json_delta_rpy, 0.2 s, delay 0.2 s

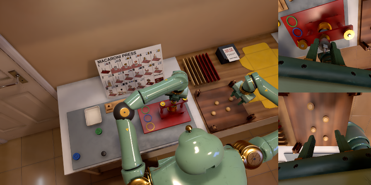R 385 -408 182, 0 0 -100, -97 -23 0, 50. L 462 -55 242, 0 0 -100, -46 -89 0, 29. Base. Camera 75 193 1240, 43 -6 -90, -26 -96 -5

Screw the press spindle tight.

{"left": {"position": {"x": -0.9, "y": -0.5, "z": -0.4}, "rotation": {"roll": 0.0, "pitch": 0.0, "yaw": -23.5}, "grip": 0.15}}
